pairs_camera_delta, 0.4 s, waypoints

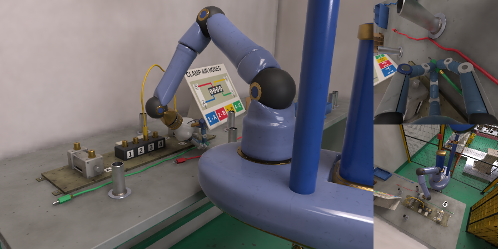R 62 70 1144, 65 50 57, -54 83 -11, 6, tips 0 -9 141, 13 2 142, -11 2 142. Base. Camera 428, -1 -96 -29

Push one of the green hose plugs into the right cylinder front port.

position x=+47 y=-92 z=-6 rotation rx=+0.0 ry=-0.1 rz=+0.1 grip=-6 thumb thumb_x=+0 thumb_y=+0 thumb_z=+0 index index_x=-10 index_y=-1 index_z=-4 middle middle_x=+11 middle_y=-1 middle_z=-5 | base forward=+0 left=+0 turn_left=+0.0
